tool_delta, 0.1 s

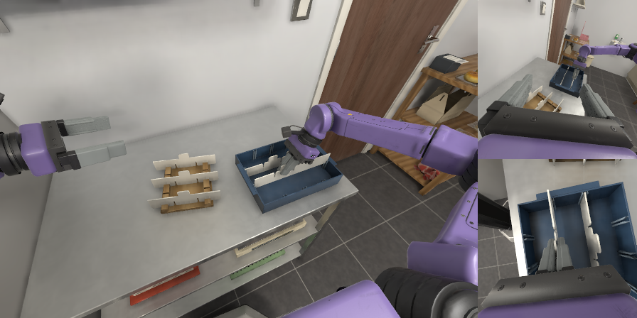R 149 523 425, -44 88 -19, -39 0 92, 7. L -258 268 308, 75 26 61, 64 -3 -77, 94. Base. Camera 606, 0 74 67, 100 0 0

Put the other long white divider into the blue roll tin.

R488500523500499500493 L500500500 B500500500
